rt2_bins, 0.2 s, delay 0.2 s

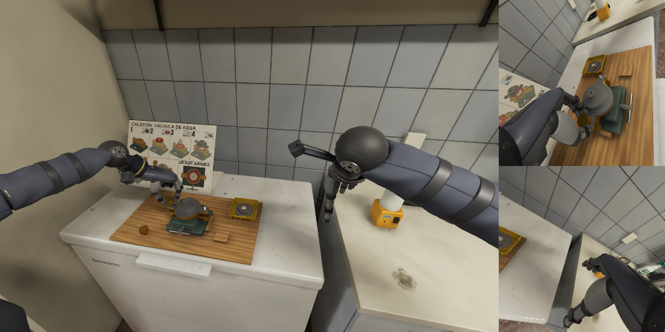R 561 4 222, 0 0 -100, 100 0 0, 96, tips 15 -12 123, 21 106 124, 4 106 125, -13 107 122, -28 104 102. L 495 491 113, 0 1 -100, -83 55 0, 19, tips 16 -29 124, 24 -62 125, 7 -64 125, -10 -43 56, -22 -42 51. Base. Camera 133 36 554, 78 35 -52, 40 -92 0

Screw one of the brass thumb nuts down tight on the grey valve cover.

0 128 128 128 128 128 128 0 128 128 128 128 128 128 128 128 128 128 128 128 128 128 128 128 128 127 127 126 44 243 128 128 128 128 128 128 128 128 128 128 128 128 128 128 128 128 128 128
